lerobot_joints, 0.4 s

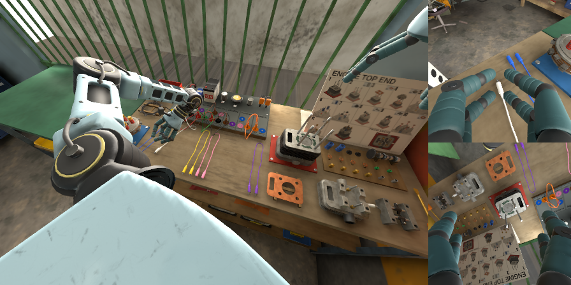R joints 126 -12 -127 23 -37 107 121, 548 -24 1226, 0 0 -100, 0 100 0, 112, tips 19 -66 131, 19 66 131, -19 66 131, -19 -66 131. L joints 99 77 -132 94 -86 113 95, 231 492 899, -81 17 -56, 20 98 0, 11, tips 19 14 131, 19 -13 131, -19 -14 131, -19 13 131. Torso joints 707. Base. Head 43 54. Camera 108 52 1398, 43 40 -81, 68 -74 0
{"right_j1.pos": 125.9, "right_j2.pos": -11.8, "right_j3.pos": -127.3, "right_j4.pos": 23.0, "right_j5.pos": -36.9, "right_j6.pos": 107.3, "right_j7.pos": 121.1, "right_grip.pos": 100, "right_thumb_x.pos": 18.6, "right_thumb_y.pos": -65.9, "right_thumb_z.pos": 131.2, "right_index_x.pos": 18.6, "right_index_y.pos": 65.7, "right_index_z.pos": 131.2, "right_middle_x.pos": -18.6, "right_middle_y.pos": 65.7, "right_middle_z.pos": 131.2, "right_ring_x.pos": -18.6, "right_ring_y.pos": -65.7, "right_ring_z.pos": 131.2, "left_j1.pos": 99.1, "left_j2.pos": 76.6, "left_j3.pos": -131.9, "left_j4.pos": 93.8, "left_j5.pos": -85.7, "left_j6.pos": 112.7, "left_j7.pos": 94.7, "left_grip.pos": 9, "left_thumb_x.pos": 18.6, "left_thumb_y.pos": 13.5, "left_thumb_z.pos": 130.9, "left_index_x.pos": 18.6, "left_index_y.pos": -13.2, "left_index_z.pos": 130.7, "left_middle_x.pos": -18.6, "left_middle_y.pos": -13.6, "left_middle_z.pos": 131.3, "left_ring_x.pos": -18.6, "left_ring_y.pos": 13.5, "left_ring_z.pos": 131.0, "t1.pos": 707.4, "forward.pos": 0.0, "left.pos": 0.0, "turn_left.pos": 0.0, "pan.pos": 42.6, "tilt.pos": 53.7}

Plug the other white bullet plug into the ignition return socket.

{"right_j1.pos": 125.5, "right_j2.pos": -12.2, "right_j3.pos": -127.4, "right_j4.pos": 22.1, "right_j5.pos": -37.0, "right_j6.pos": 107.6, "right_j7.pos": 120.8, "right_grip.pos": 100, "right_thumb_x.pos": 18.6, "right_thumb_y.pos": -65.8, "right_thumb_z.pos": 131.2, "right_index_x.pos": 18.6, "right_index_y.pos": 65.7, "right_index_z.pos": 131.2, "right_middle_x.pos": -18.6, "right_middle_y.pos": 65.7, "right_middle_z.pos": 131.2, "right_ring_x.pos": -18.6, "right_ring_y.pos": -65.7, "right_ring_z.pos": 131.2, "left_j1.pos": 87.8, "left_j2.pos": 65.4, "left_j3.pos": -134.0, "left_j4.pos": 78.7, "left_j5.pos": -79.1, "left_j6.pos": 110.3, "left_j7.pos": 90.7, "left_grip.pos": 10, "left_thumb_x.pos": 18.6, "left_thumb_y.pos": 12.8, "left_thumb_z.pos": 131.5, "left_index_x.pos": 18.6, "left_index_y.pos": -12.6, "left_index_z.pos": 130.8, "left_middle_x.pos": -18.6, "left_middle_y.pos": -13.9, "left_middle_z.pos": 130.9, "left_ring_x.pos": -18.6, "left_ring_y.pos": 14.3, "left_ring_z.pos": 130.7, "t1.pos": 707.3, "forward.pos": 0.0, "left.pos": -0.1, "turn_left.pos": 0.0, "pan.pos": 42.6, "tilt.pos": 53.7}
